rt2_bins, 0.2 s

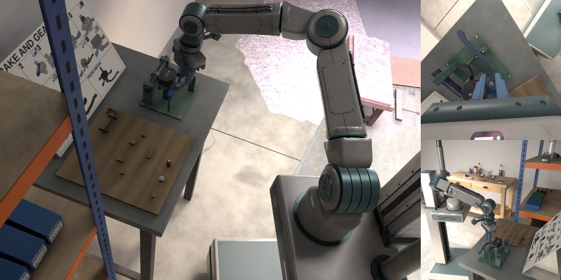R 426 -465 965, 1 -1 -100, -55 83 -1, 17. Base. Camera 512 424 1861, -14 -58 -80, -99 4 14

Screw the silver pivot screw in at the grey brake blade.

0 132 151 130 129 129 148 216 128 128 128
